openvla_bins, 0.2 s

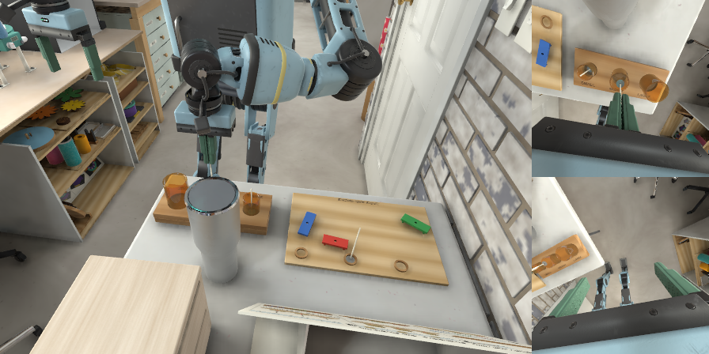R -414 -234 703, -2 76 65, -93 -24 26, 110. L -123 -44 711, -3 76 65, -99 -11 8, 1. Base. Camera 620, 2 -76 -65

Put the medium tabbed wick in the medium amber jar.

128 128 128 128 128 128 255 129 137 137 128 128 128 0 128 128 128
